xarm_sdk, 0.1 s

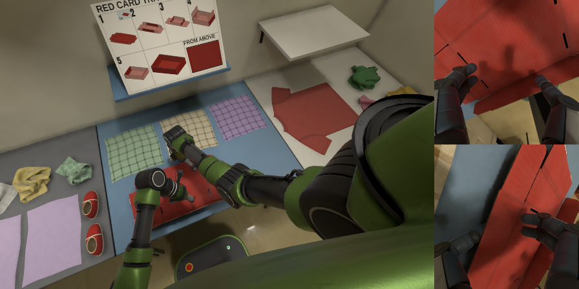R 516 -81 20, -43 -25 -87, -75 -43 50, 43, tips 0 -31 129, 12 30 131, -12 30 131. L 385 20 82, 16 2 -99, -62 -78 -12, 100, tips 0 59 145, 12 -58 147, -12 -58 147. Base. Camera 95 -27 939, 46 -21 -86, -41 -91 0
right.set_servo_cartesian([516.1, -81.4, 19.6, 149.9, 0.1, -59.9])
right.set_gripper_position(290)
right.move_thumb(0.0, -30.6, 129.5)
right.move_index(11.5, 29.5, 130.6)
right.move_middle(-11.5, 29.5, 130.6)
left.set_servo_cartesian([385.4, 19.7, 82.1, -173.3, -6.2, -39.4])
left.set_gripper_position(675)
left.move_thumb(0.0, 59.4, 145.5)
left.move_index(11.5, -57.7, 146.9)
left.move_middle(-11.5, -57.8, 146.8)
base.move(0.0, 0.0, 0.0)

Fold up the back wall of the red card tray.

right.set_servo_cartesian([516.0, -81.3, 19.5, 149.9, 0.1, -59.9])
right.set_gripper_position(292)
right.move_thumb(0.0, -31.1, 129.4)
right.move_index(11.5, 29.6, 130.5)
right.move_middle(-11.5, 29.1, 130.5)
left.set_servo_cartesian([397.0, 22.4, 76.6, -175.6, -4.7, -32.2])
left.set_gripper_position(676)
left.move_thumb(0.0, 59.2, 145.5)
left.move_index(11.5, -57.9, 146.9)
left.move_middle(-11.5, -57.7, 146.9)
